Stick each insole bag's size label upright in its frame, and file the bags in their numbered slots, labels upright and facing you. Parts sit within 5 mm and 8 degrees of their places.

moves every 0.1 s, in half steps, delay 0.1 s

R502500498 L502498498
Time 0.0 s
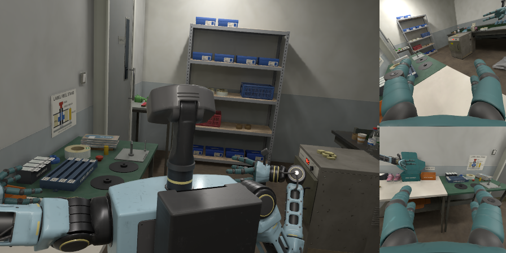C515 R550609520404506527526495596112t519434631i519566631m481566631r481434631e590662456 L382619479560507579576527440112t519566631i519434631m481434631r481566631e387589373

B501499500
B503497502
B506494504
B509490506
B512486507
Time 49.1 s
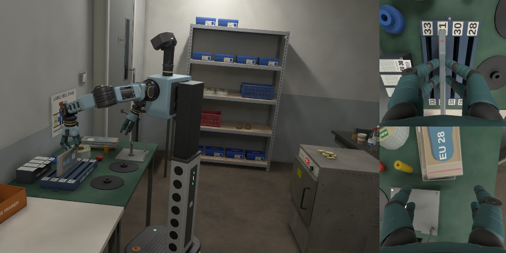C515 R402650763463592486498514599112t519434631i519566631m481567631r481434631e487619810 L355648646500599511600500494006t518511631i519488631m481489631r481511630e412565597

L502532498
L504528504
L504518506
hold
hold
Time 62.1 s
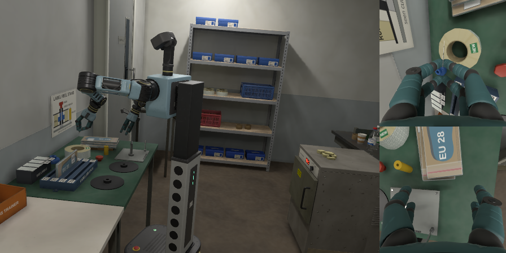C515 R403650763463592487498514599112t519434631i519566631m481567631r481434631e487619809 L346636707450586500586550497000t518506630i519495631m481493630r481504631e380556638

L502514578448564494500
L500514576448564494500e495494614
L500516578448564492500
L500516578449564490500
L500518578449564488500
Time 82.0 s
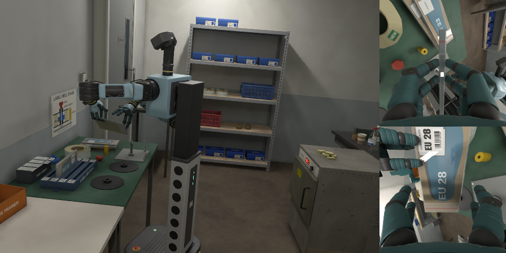C515 R401624725461558428527582551112t519434631i519566631m481566631r481435631e486630787 L375621719527582550539443572007t519510630i519488631m481487631r481510631e387564620

R497538616534486497500e491472563 L502500396491544535500
R495546636542482495500e489466569 L502500376489554539500
R495550646546480496500e488460573 L501500366487560541500
R496550648546480496500e489458569 L501502360483564541500
R495550644545480493500e489458561 L501502356481566541500
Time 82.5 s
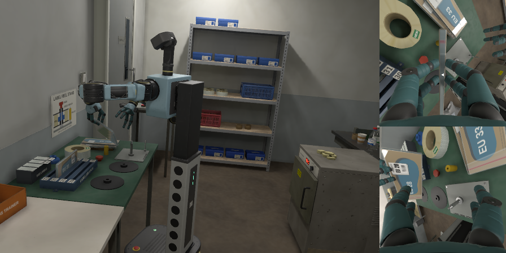C515 R401630747468572439523569569112t519434631i519566631m481566631r481434631e484624800 L375621700520589540568458560007t519510630i519488631m481487631r481510631e397564608

R496542622539484495500e490464549 L503502356477568536500
R498532596531486494500e491472535 L503502354475570534500
R499520560 L503502354476568530500
L505504356476562526500
L509516366480550521500
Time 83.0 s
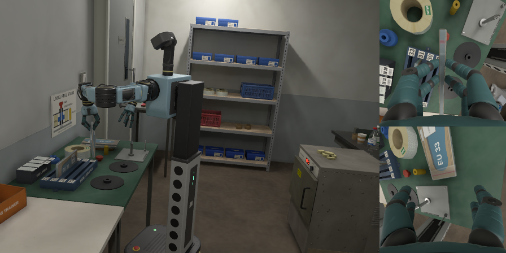C515 R400640773478588457514546588112t519434631i519566631m481566631r481434631e483618809 L374622668507598519597489520007t519510630i519488631m481487631r481510631e415565596

L511532383485538515500e588512475
R502500500502500500500 L511554411493524508500e570510483
L509570439498514504500e547512492
L505572464502506500500e522504496
L503564482e506500498
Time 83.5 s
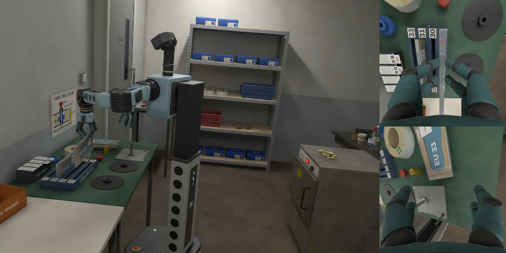C515 R400640775479589459514544588112t519434631i519566631m481566631r481434631e483617810 L376628646501600510600500495007t519510630i519488631m481487631r481510631e433567590

L503542492502500500500
hold
hold
L504500500
hold
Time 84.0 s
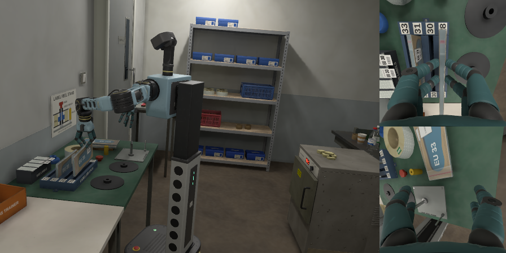C515 R400640775479589459514544589112t519434631i519566631m481566631r481434631e483617810 L376638643501599511600500494007t519510630i519488631m481487631r481510631e433568590

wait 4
R502500500
hold
hold
L504508500
L504516500
L504524498
L502526498
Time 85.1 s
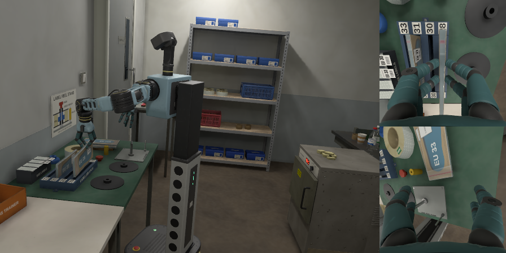C515 R399641775479589459514544589112t519434631i519566631m481566631r481434631e483617810 L376639643501599511600500494007t519510630i519488631m481487631r481510631e433567590

L502524494i500518492r500486494
L501522492498500502500
L503518488496500502500
L501516490494500502500
L502518498490500501500
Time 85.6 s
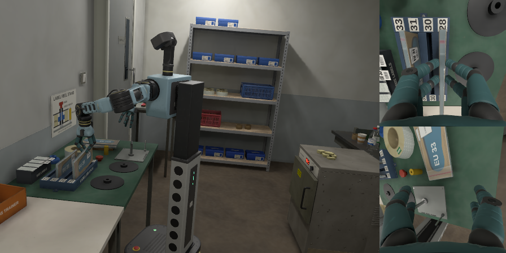C515 R399641775479589459514544589112t519434631i519566631m481566631r481434631e483617810 L376645642501599510600500494007t519511630i519488631m481487631r481510631e432567590

L502524506486500501500
L503532510486500501500
L503536512486500501500
L504534506
L502526500
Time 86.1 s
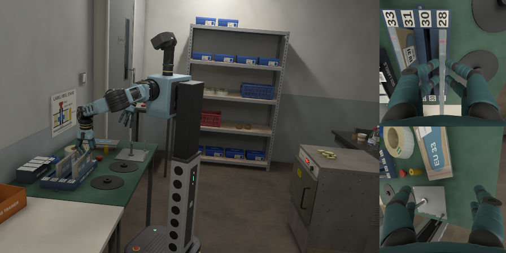C515 R399641775479589459514544589112t519434631i519566631m481566631r481434631e483617810 L376651642500600502600500494007t519511630i519488631m481487631r481511631e427567591

L502516496
hold
hold
hold
hold
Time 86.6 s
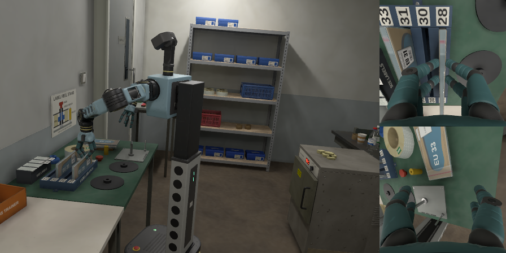C515 R400641775479589459514544589112t519434631i519566631m481566631r481434631e483617810 L376653642500600500600500494006t519510630i519488631m481488630r481511631e424567592

L502502502
L504500504t500493497i500513494m500511496r500489495
Lt500498499i500505498m500504499r500496499
L502496504t500501500i500499500m500499500r500501500
L502490502t500503500i500497500m500497500r500503500
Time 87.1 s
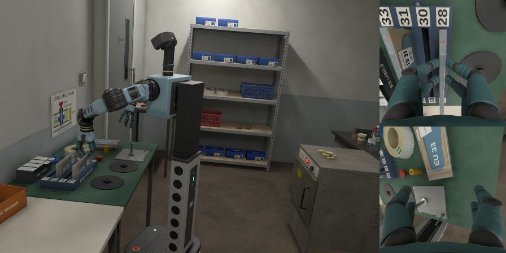C515 R400641775479589459514544589112t519434631i519566631m481566631r481434631e483617810 L376653642500600500600500494007t519511630i519488631m481487631r481511631e424567592

L502480502t500505500i500495500m500495500r500505500
L502462500500496502500t500506500i500494500m500494500r500507499
L498446500502490502500t500506501i500494500m500494500r500507500
L492440497506478504500t500507501i500494500m500494500r500508500
L484442497508464505500e527506494
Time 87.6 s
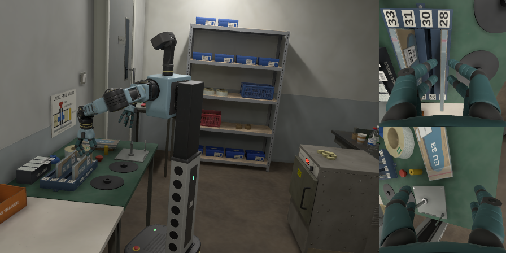C515 R399641775479589459514544589112t519434631i519566631m481566631r481434631e483617810 L376648643499600500600501496020t519518631i519481631m481481631r481518631e427567591

L476454494511446507500i500497500e527510494
L470466494515434507500
L466476493519426508500
L464482493521422508500
L464484493522422506500
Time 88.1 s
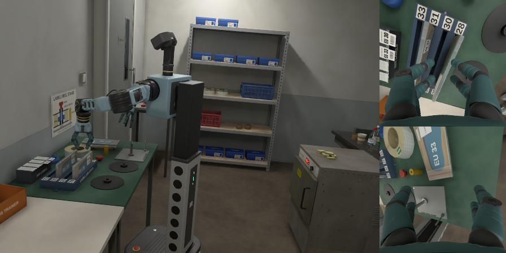C515 R399641775479589459514544589112t519434631i519566631m481566631r481434631e483617810 L371640642494600507596504527029t519523631i519477631m481477631r481523631e432568590

L464486493524422504500
L464490493526422502500e512510499
L465492491528422502500
L465494491528422500500
L464496493530424498500
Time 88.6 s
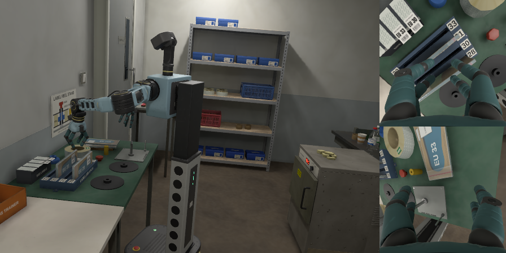C515 R399641775479589459514544589112t519434631i519566631m481566631r481434631e483617810 L362637640484597518563496578030t519523631i519477631m481477631r481523631e434569590

L464498493532424497500
L462500493533426495500
L464502493535426493500e502508500
L465504491535428491500e502512500
L465504491537428491500
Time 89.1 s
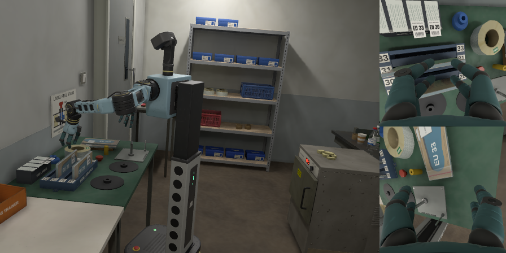C515 R399641775479589459514544589112t519434631i519566631m481566631r481434631e483617810 L355637639475593527519477595030t519523631i519477631m481477631r481523631e435570590

L464508493539430489500
L464510493541430487500
L462512493541430485500
L462514493543432483500
L462514493543434483500
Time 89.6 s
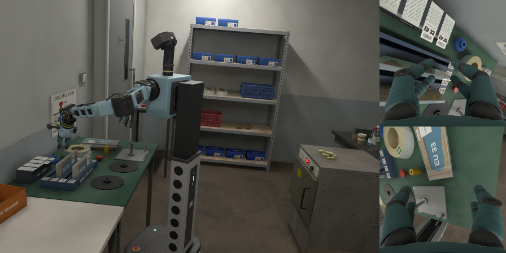C515 R399641774479589459514544589112t519434631i519566631m481566631r481434631e483617810 L346639638465586538464450579030t519523631i519477631m481477631r481523631e434571590

L465518491546436482500
L464518493546436480500
L466522493546440480500e469488506
L466522493544444479500e463482507
L472520494537452483500e467486507
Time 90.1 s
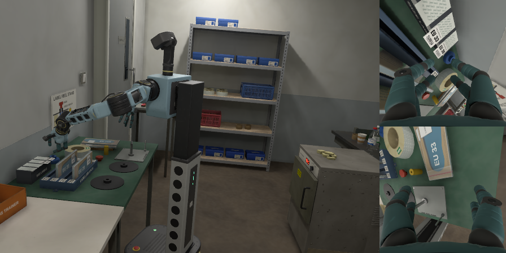C515 R399640774479589459514544589112t519434631i519566631m481566631r481434631e483617810 L338643636457577547429439536030t519523631i519477631m481477631r481523631e429571591

L478516494531462486500e475492506
L488510497519476491500e484496505
hold
hold
hold
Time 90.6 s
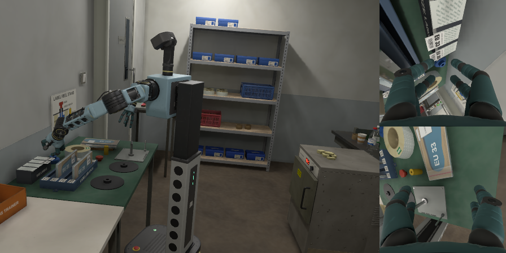C515 R399641774479589459514544589112t519434631i519566631m481566631r481434631e483617810 L333646635452572551418442505030t519523631i519477631m481477631r481523631e424569592

hold
hold
hold
L502498500
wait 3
L502514502
L500530502
L498550504
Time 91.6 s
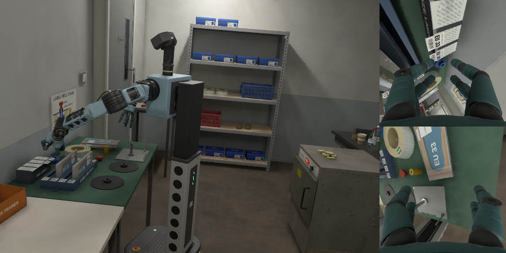C515 R399641774479589459514544589112t519434631i519566631m481566631r481434631e483617810 L333647635452572551418443504030t519523631i519477631m481477631r481523631e424569592

L496558502
L496556502
L496546500
L498532500
L498520500t500494500i500505500m500505500r500495500
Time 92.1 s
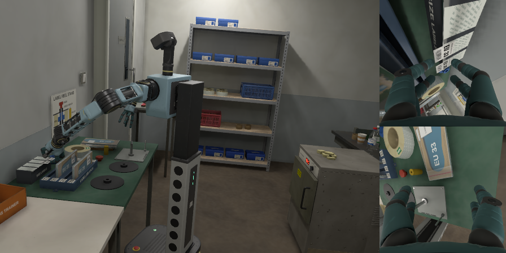C515 R399641774479589459514544589112t519434631i519566631m481566631r481434631e483617810 L332656636452572551418443504030t519523631i519477631m481477631r481523631e416569595

L498508500
L498500500t500494500i500505500r500495500
Lt500494500i500505500m500505500r500495500
L500496502t500494500i500505500m500505500r500495500
L502494502t500494500i500505500r500495500
